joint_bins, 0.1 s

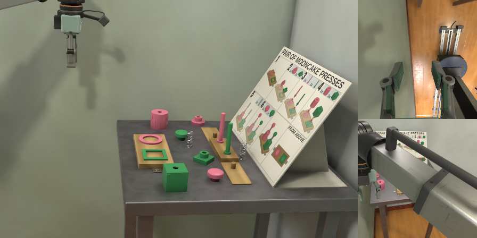R joints -38 100 122 122 0 -100 38, 593 431 194, 0 0 -100, 0 -100 0, 51. Torso joints 624. Camera 664 -943 512, 17 93 -33, 98 -16 7

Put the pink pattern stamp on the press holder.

132 125 135 135 128 130 124 125 128
